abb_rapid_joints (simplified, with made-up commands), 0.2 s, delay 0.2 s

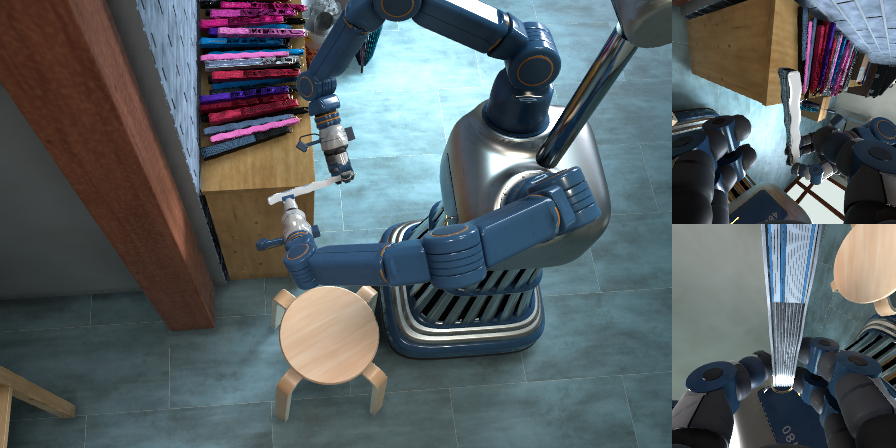R joints 5 57 -7 96 46 62 36, 438 -36 904, -25 83 -50, 6 -50 -86, 14, tips 0 -19 115, 15 18 118, -15 17 117. L joints 21 52 17 84 21 48 77, 563 99 960, 7 -75 -66, 18 -64 75, 49, tips 0 36 115, 15 -36 117, -15 -36 117. Torso joints 209. Camera 578 726 2392, -7 -39 -92, -100 8 4
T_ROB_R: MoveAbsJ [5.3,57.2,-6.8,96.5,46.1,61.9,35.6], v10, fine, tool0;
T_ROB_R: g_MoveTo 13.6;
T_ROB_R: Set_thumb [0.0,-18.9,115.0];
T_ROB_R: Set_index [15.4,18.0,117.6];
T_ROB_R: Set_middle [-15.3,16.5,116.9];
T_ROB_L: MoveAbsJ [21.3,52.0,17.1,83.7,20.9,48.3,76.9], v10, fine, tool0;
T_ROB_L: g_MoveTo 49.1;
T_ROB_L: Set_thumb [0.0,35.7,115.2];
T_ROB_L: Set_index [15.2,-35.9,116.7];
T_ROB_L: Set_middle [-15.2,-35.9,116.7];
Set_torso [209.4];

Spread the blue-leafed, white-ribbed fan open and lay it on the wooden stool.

T_ROB_R: MoveAbsJ [9.8,62.8,1.9,95.5,55.5,68.4,34.6], v200, fine, tool0;
T_ROB_R: g_MoveTo 0.0;
T_ROB_R: Set_thumb [0.0,-1.9,104.0];
T_ROB_R: Set_index [15.4,0.9,107.6];
T_ROB_R: Set_middle [-15.3,2.5,108.3];
T_ROB_L: MoveAbsJ [27.9,61.6,21.7,74.0,26.2,53.6,71.3], v200, fine, tool0;
T_ROB_L: g_MoveTo 53.6;
T_ROB_L: Set_thumb [0.0,38.6,115.9];
T_ROB_L: Set_index [15.2,-37.1,117.6];
T_ROB_L: Set_middle [-15.2,-37.1,117.6];
